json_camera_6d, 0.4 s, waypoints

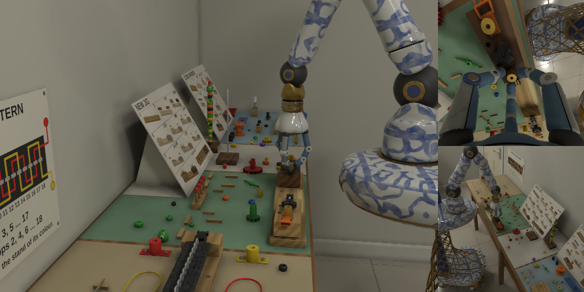R 203 45 1348, 0 96 27, 50 23 -83, 24, tips 0 -20 147, 17 10 146, -18 10 147. Base. Camera 503, -1 -96 -27
{"arm": {"position": [0.203, 0.045, 1.348], "rotation": [0.864, -0.142, 0.483, 0.503, 0.235, -0.832], "gripper": 0.024, "thumb": [0.000, -0.020, 0.147], "index": [0.017, 0.010, 0.146], "middle": [-0.018, 0.010, 0.147]}, "base": [0.000, 0.000, 0.000]}

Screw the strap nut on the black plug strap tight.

{"arm": {"position": [0.204, 0.046, 1.347], "rotation": [0.911, -0.117, 0.395, 0.412, 0.248, -0.877], "gripper": 0.013, "thumb": [0.000, -0.014, 0.146], "index": [0.012, 0.007, 0.146], "middle": [-0.013, 0.007, 0.147]}, "base": [0.000, 0.000, 0.000]}
